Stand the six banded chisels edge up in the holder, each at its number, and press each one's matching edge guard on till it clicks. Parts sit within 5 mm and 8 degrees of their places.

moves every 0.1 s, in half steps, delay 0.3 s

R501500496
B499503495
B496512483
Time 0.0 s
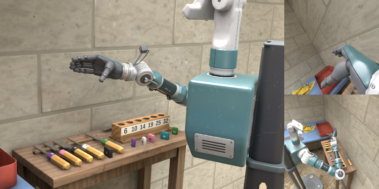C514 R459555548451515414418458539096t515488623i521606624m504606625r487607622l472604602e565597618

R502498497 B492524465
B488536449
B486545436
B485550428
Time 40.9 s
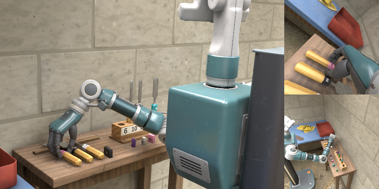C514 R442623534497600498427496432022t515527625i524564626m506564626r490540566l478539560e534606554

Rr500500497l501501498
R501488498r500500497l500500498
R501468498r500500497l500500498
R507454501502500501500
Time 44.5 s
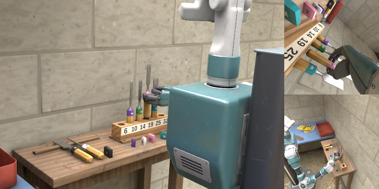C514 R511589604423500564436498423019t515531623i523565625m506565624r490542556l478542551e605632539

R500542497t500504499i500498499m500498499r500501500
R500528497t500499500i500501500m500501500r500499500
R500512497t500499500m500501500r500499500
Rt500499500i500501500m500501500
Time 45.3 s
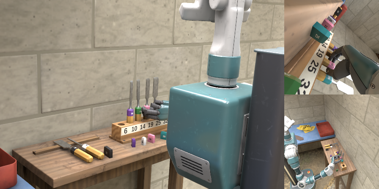C514 R511603603423500564436498423023t515529624i524567625m506567625r490542556l478542551e603637532

R526496472
R524496463496500495500
R507498458490498487500t500496500i500503500m500503500r500499502l500499502
R482498448477494474500t500494500i500505500m500505500r500499504l500499503
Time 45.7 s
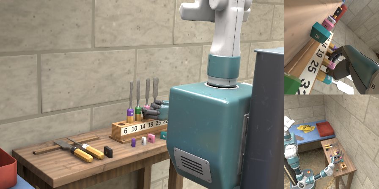C514 R512603603423500564436498423023t515529624i524567625m506567625r490542556l478542551e604637531

R461502432465492463500t500494501i500504501l501498506
R443502423457492454500r500499506l500499503
R435506417454492452500t500498500i500501500
R428506419452496450500r500500504l500500502
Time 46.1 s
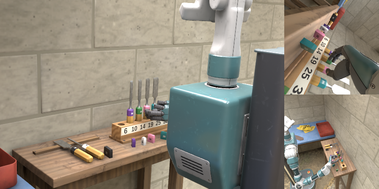C514 R514603595423512562437497422029t515525624i524570625m506570625r490541558l478541552e611635530

R424508418452498450500m500500501r500500502e422456591
R417506418452502450500r500500502e387468580
R410508417452504450500l500500502e360476563
R401506418454506449500e342474547
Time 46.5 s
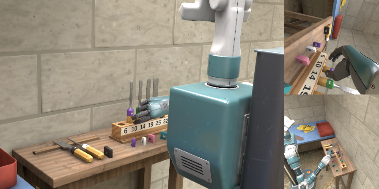C514 R502606579431553549439494421035t515522624i524572625m506572625r490540564l478540556e610623548

R394508421454506449500l501500501e331472528
R386506425454506449500l501499501
R383506432455506450500
R386502442462504455500
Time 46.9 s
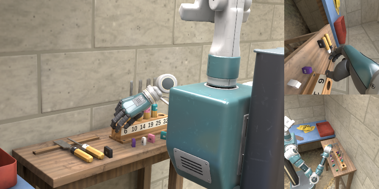C514 R485609563457586527435491425036t515521624i524572625m506572626r490540566l478540559e583617561

R396502452466504459500
R415504462475504468500e399450477
R435510470481502475500e433452486
R462518483487502487500e470468500
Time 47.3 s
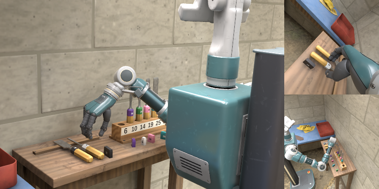C514 R463611548490600500429493430036t515522624i524572625m506572626r490540566l479539560e550609561

R483526492494502495500e497484508
R498520499e508496509
hold
R500500497
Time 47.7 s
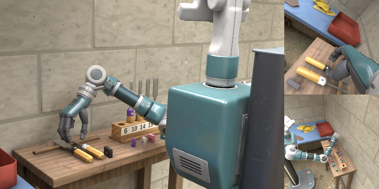C514 R450613541509598485427497432036t515522624i524572625m506572626r490540566l479539560e535600558

hold
hold
hold
hold
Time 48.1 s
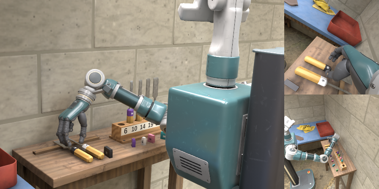C514 R450615542509598484427496432036t515522624i524572625m506572626r490540566l479539560e536599559

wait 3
R500502497
R501516496
R502530497500498500500
R502536497
R501532498t500502500i500499500m500496499
R501520498t500508500i500493500m500491499
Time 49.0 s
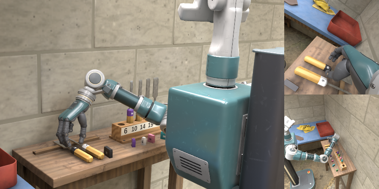C514 R450616542509598484427496432036t515522624i524572625m506572626r490540566l479539560e536600559

Rt500511501i500489501m500488500
Rt500510500i500489500m500496500
Rt500497500i500495500m500501500
Rt500506498m500496499
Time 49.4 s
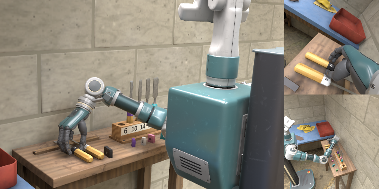C514 R450623542509598484427496432030t515524624i524570625m506568625r490540566l479539560e537603558

Rt501514496i499494498m500492498r500501498l500500498
Rt502522494i498491497m499490497r500500497
Rt503523493i498490497m499490496l501500497
Rm499489496r500500497
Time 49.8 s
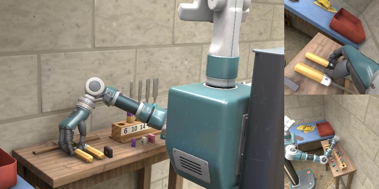C514 R450623542509598484427496432022t515527625i524563626m506564625r490540566l479539560e537603558

R501488498r500500497l501501497
R501468498i499490496r500500497
R508454499503500502500
R526454500505498506500t502522493m500490495r500500497l500500498
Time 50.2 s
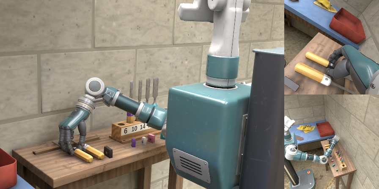C514 R450623542509598484427496432019t515529625i523563626m506563626r490540563l479539557e537603558

R555460504510494513500
R585458511514492518500
R609454516519488525500i498490497r499501498l500501498
R622452519521486529500
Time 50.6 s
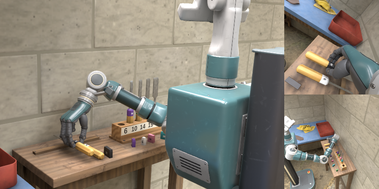C514 R452616542508599486428496431019t515529625i524562625m506562626r491540560l479540554e538601560

R627452525521486532500
R630452535518486532500r500502499l500501499
R627454545517484531500
R622456554515482532500
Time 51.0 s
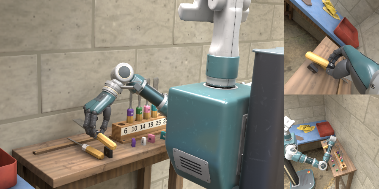C514 R471607546492600498434493426019t515529625i524563625m506562625r490541557l479541552e557604567

R618456564515482532500
R616458569513482533500
R610460577513482533500
R601464588516484535500
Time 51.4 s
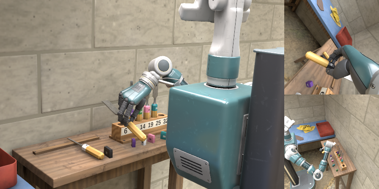C514 R496598555469595508444489418019t515529625i524563625m506562625r490542556l478542551e585604570

R588468601521488542500
R574476613524490547500
R556486624531494552500
R536494629534498554500
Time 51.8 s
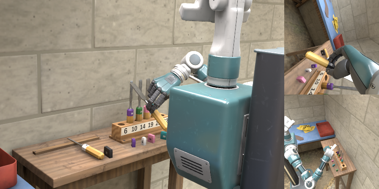C514 R517590570446583512457485411019t515529625i524563625m506562625r490542556l478542551e608603565

R520502627536502555500
R508508620534504554500
R500512604532506547500t501522493
R493510581525506537500
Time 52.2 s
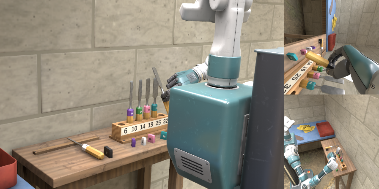C514 R528585594421557523466490406019t515529625i524563625m506562625r490542556l478542551e612608560

R494506551516506525500
R496502522
hold
hold
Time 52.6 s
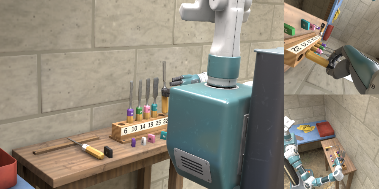C514 R528586616408523533465498406019t515529625i524563625m506562625r490542556l478542551e603614559

hold
R498510496
R498524493500502503500
R499538492
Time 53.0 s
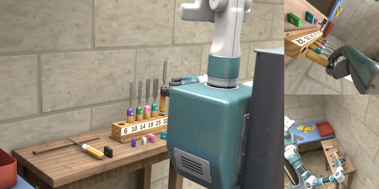C514 R528586619408517535464499407019t515529625i524562625m506562625r490542556l478542551e601615559

R499546494500500500500
R500552497
R500554497501500498500t500516495i499492498m500492497
R501542496t500506499i500497499m500497499
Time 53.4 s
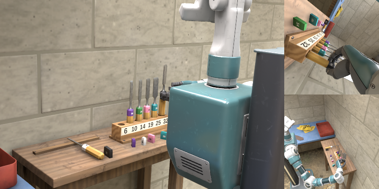C514 R528591618408516536463499407019t515529625i523563625m506562625r490542556l478542551e601618557

R498528496t500499500i500501500m500501500
R500512497501500498500t500499500m500501500
Rt500498500i500502500m500502500
Rt500498500i500502500m500502500
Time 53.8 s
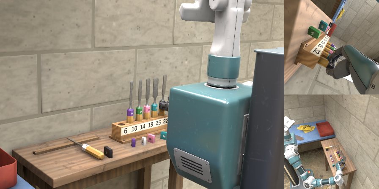C514 R528601618408516536463499407020t516528625i524563626m507563625r490542556l478542551e601621554

Rt500495500i500505500m500505500r500499501l500499501
Rt500497500r500497503
Rr500498506l500499504
hold
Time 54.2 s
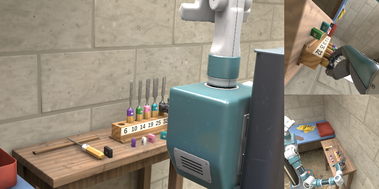C514 R528602618408517536463500407025t516525625i524566626m507566625r490542556l478542551e601622553

Rt500501500r500500503l501499506
Rr500500502
R504498495r500500502l501499504
R519496489r500500502l500500502
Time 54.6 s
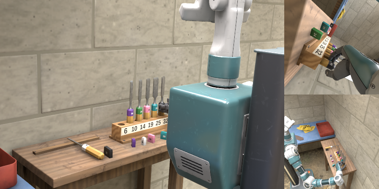C514 R528602618408517536463500407032t515523625i524570626m507569626r490540562l478540555e601622553

R532496482r500500502l500500501
R528496474496500495500r500500502
R512498461491502488500t499498500i500502500m500502500
R491500437484504478500t499496500i500503500m500504500
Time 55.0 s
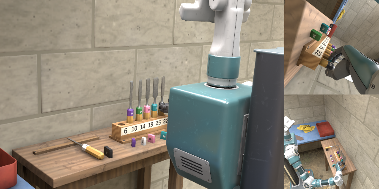C514 R530602617408517536463500407031t516524625i524570626m507569626r490540564l479539559e602622553

R469504413477506467500
R447506393472506458500
R429506386468508453500e525480507
R413506390468512453500
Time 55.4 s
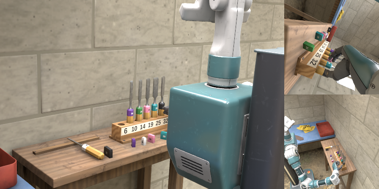C514 R531603608411529536461497408036t515521625i524572626m507572626r490540566l479539559e608623549

R400506397469514455500
R390504404469514458500
R385504411471514460500e406480559
R380504417472516461500e377486551
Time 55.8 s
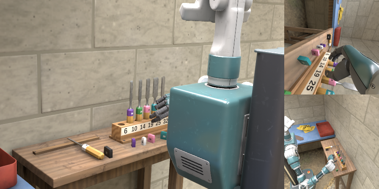C514 R517606587429562532453492412038t515520625i524573626m507573626r490540566l479539559e612620550

R376504422472516461500e354486541
R374506425472516458500e343480530
R373510429470514457500
R374510438470514457500
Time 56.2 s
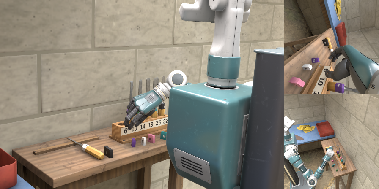C514 R495608569453585524441490420038t515520625i524573626m507573626r490540566l479539559e595616561

R383512445471514460500
R405512456477512467500
R432514467483508477500
R463520482491506488500
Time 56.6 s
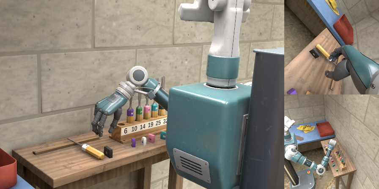C514 R471611556483598508431494428038t515520625i524573626m507573626r490540566l479539559e563611564

R485526491
R497518498
R500508497
R500500497500500500500
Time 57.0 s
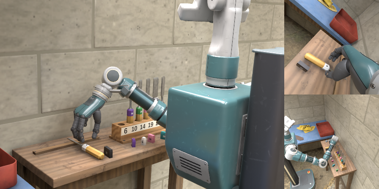C514 R459615550498600498427497432038t515520625i524573626m507573626r490540566l479539559e546606561

hold
hold
R500508497
R501522496t500503500i500498500m500499500
R501532496500498500500t500509500i500492500m500493500
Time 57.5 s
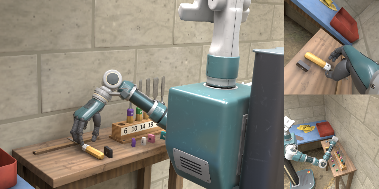C514 R459616550498600498426497432038t515520625i524573626m507573626r490540566l479539559e546608561

R501530498t500514500i500487500m500488500
R501520498t500507500i500493500m500488500
R501510498t500503499m500494499
R500504497500500500500t501508497i499495498m499498498
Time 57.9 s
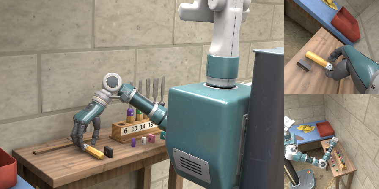C514 R459620549498600498427497432032t515523625i524570626m507571626r490540566l479539559e547609560

Rt502516495i499492497m499495497r500500498l500500498
Rt503523492i498489496m499492496r500500497
Ri498488497m500491497r500500497l501500497
Rt502522493r500500497
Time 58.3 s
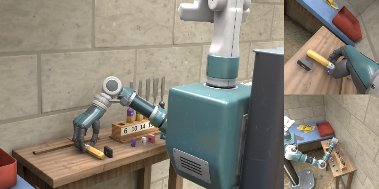C514 R459622549498600497427496432020t515528625i524564626m507564626r490540566l479539559e548611559

R500494497r500500497l501501498
R500476497m499491496r500500497l500500498
R503454500503500502500
R508442506510502510500r500500497l500500498
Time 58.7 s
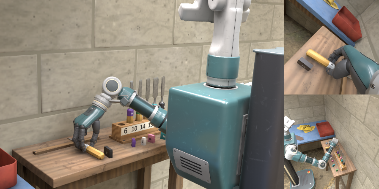C514 R459623549498600497427496432019t515530624i524563626m507564625r490540562l479539556e548611559

R516440515520502520500
R526438525532504530500r500501498l500501498
R533432533541504539500
R537434537545504543500
